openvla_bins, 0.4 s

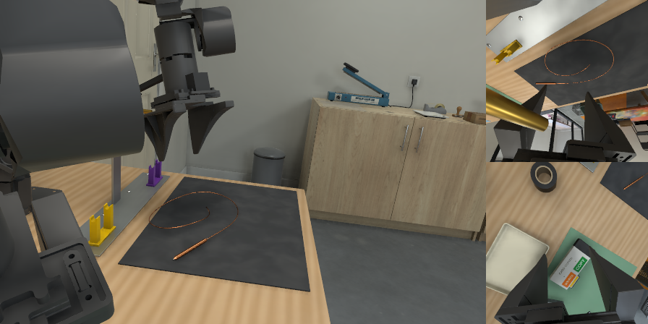R -182 93 265, -13 77 63, 81 -28 51, 75. L -110 -19 628, 17 98 9, 69 -18 70, 69. Camera 293, 10 -95 -29

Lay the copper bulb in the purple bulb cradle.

128 128 128 128 128 128 255 154 127 104 163 215 146 194
